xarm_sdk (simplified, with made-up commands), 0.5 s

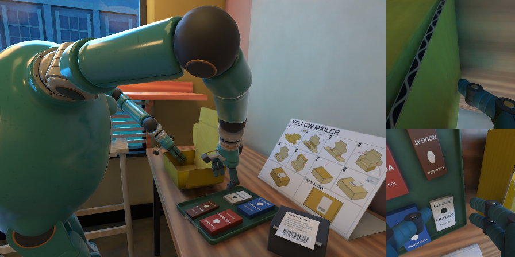R 430 -307 99, 24 33 -91, 15 92 37, 50, tips 0 -34 146, 12 33 147, -12 33 147. L 510 75 35, 57 -37 -74, 40 90 -14, 3, tips 0 16 144, 12 -5 145, -12 -4 145. Base. Camera -39 -792 401, 56 80 -20, 82 -57 3
right.set_servo_cartesian([430.0, -306.8, 98.9, 158.0, 10.1, 166.9])
right.set_gripper_position(337)
right.move_thumb(0.0, -34.3, 145.6)
right.move_index(11.5, 32.9, 146.7)
right.move_middle(-11.5, 32.8, 147.2)
left.set_servo_cartesian([509.6, 75.3, 35.0, -169.3, 41.4, 163.1])
left.set_gripper_position(23)
left.move_thumb(0.0, 15.6, 143.7)
left.move_index(11.5, -5.4, 145.4)
left.move_middle(-11.5, -4.3, 145.3)
base.move(0.0, 0.0, 0.0)

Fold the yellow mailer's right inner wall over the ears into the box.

right.set_servo_cartesian([434.7, -257.1, 104.1, 154.5, 10.3, 166.1])
right.set_gripper_position(341)
right.move_thumb(0.0, -34.5, 145.5)
right.move_index(11.5, 32.5, 146.6)
right.move_middle(-11.5, 32.9, 147.1)
left.set_servo_cartesian([509.1, 75.8, 33.2, -169.2, 41.2, 163.2])
left.set_gripper_position(0)
left.move_thumb(0.0, -9.7, 130.2)
left.move_index(11.5, 13.6, 135.3)
left.move_middle(-11.5, 17.6, 132.4)
base.move(0.0, 0.1, 0.0)
